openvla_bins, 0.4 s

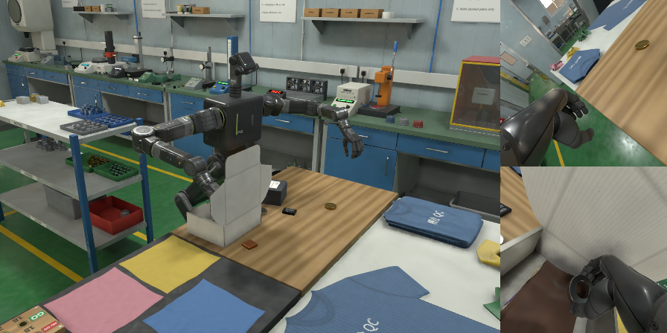R -99 190 1609, 11 95 28, 79 9 -60, 54, tips 15 10 125, 21 78 125, 4 79 126, -12 73 121, -27 74 109. L 511 -58 2125, 3 96 29, -49 -23 84, 30, tips 15 -24 125, 21 -69 125, 4 -69 125, -13 -70 122, -28 -72 109. Base. Camera 1659, 1 -93 -36

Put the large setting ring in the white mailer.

128 134 130 130 128 129 104 128 128 128 128 128 128 128 128 128 128 128 128 128 128 128 128 128 128 128 128 128 78 128 128 128 128 128 128 128 128 128 128 128 128 128 128 128 128 128 128
